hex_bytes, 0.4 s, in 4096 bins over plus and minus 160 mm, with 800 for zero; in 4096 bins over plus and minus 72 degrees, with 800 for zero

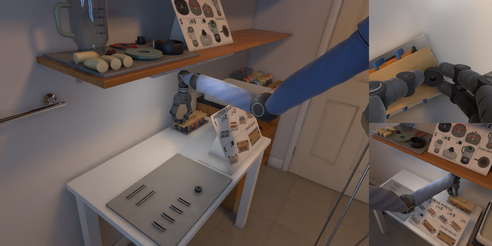R 19 650 1300, -2 100 0, -92 -1 -39, 19, tips 0 -20 176, 15 21 178, -15 21 178. Base. Camera 732, 3 46 89, 100 -6 0

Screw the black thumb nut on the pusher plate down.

8148057FF7FF800D64F92800800800800800800800800800800800800
